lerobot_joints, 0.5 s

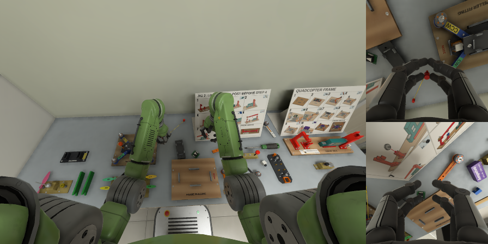R joints -6 -27 87 53 119 148 -109, 463 -161 124, 0 0 -100, -59 -81 0, 21, tips 18 -19 146, 18 19 147, -18 19 147, -18 -19 146. L joints -13 -20 73 61 119 149 23, 464 106 96, 0 0 -100, 33 94 0, 0, tips 18 8 146, 18 -5 146, -18 -13 146, -18 14 146. Torso joints 726. Base. Head -2 54. Camera 106 -2 744, 59 -2 -81, -3 -100 0
{"right_j1.pos": -5.5, "right_j2.pos": -26.9, "right_j3.pos": 87.2, "right_j4.pos": 52.7, "right_j5.pos": 119.4, "right_j6.pos": 148.3, "right_j7.pos": -108.8, "right_grip.pos": 17, "right_thumb_x.pos": 18.4, "right_thumb_y.pos": -18.8, "right_thumb_z.pos": 146.2, "right_index_x.pos": 18.4, "right_index_y.pos": 18.5, "right_index_z.pos": 146.7, "right_middle_x.pos": -18.4, "right_middle_y.pos": 18.8, "right_middle_z.pos": 146.5, "right_ring_x.pos": -18.4, "right_ring_y.pos": -18.7, "right_ring_z.pos": 146.3, "left_j1.pos": -13.4, "left_j2.pos": -20.1, "left_j3.pos": 72.7, "left_j4.pos": 60.5, "left_j5.pos": 119.3, "left_j6.pos": 148.6, "left_j7.pos": 23.3, "left_grip.pos": 0, "left_thumb_x.pos": 18.4, "left_thumb_y.pos": 7.7, "left_thumb_z.pos": 146.0, "left_index_x.pos": 18.4, "left_index_y.pos": -5.3, "left_index_z.pos": 146.0, "left_middle_x.pos": -18.4, "left_middle_y.pos": -13.0, "left_middle_z.pos": 146.2, "left_ring_x.pos": -18.4, "left_ring_y.pos": 13.6, "left_ring_z.pos": 146.0, "t1.pos": 726.1, "forward.pos": 0.0, "left.pos": 0.0, "turn_left.pos": 0.0, "pan.pos": -1.7, "tilt.pos": 53.7}

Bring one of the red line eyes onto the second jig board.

{"right_j1.pos": -5.5, "right_j2.pos": -26.8, "right_j3.pos": 86.1, "right_j4.pos": 53.4, "right_j5.pos": 120.1, "right_j6.pos": 147.5, "right_j7.pos": -108.1, "right_grip.pos": 17, "right_thumb_x.pos": 18.4, "right_thumb_y.pos": -18.7, "right_thumb_z.pos": 146.2, "right_index_x.pos": 18.4, "right_index_y.pos": 18.4, "right_index_z.pos": 146.7, "right_middle_x.pos": -18.4, "right_middle_y.pos": 18.7, "right_middle_z.pos": 146.5, "right_ring_x.pos": -18.4, "right_ring_y.pos": -18.5, "right_ring_z.pos": 146.3, "left_j1.pos": -11.5, "left_j2.pos": -27.4, "left_j3.pos": 74.5, "left_j4.pos": 66.4, "left_j5.pos": 118.6, "left_j6.pos": 149.8, "left_j7.pos": 30.8, "left_grip.pos": 0, "left_thumb_x.pos": 18.4, "left_thumb_y.pos": 4.8, "left_thumb_z.pos": 144.6, "left_index_x.pos": 18.4, "left_index_y.pos": -1.3, "left_index_z.pos": 144.0, "left_middle_x.pos": -18.4, "left_middle_y.pos": -8.3, "left_middle_z.pos": 144.5, "left_ring_x.pos": -18.4, "left_ring_y.pos": 9.3, "left_ring_z.pos": 144.5, "t1.pos": 731.1, "forward.pos": 0.0, "left.pos": 0.0, "turn_left.pos": 0.0, "pan.pos": -1.7, "tilt.pos": 53.7}
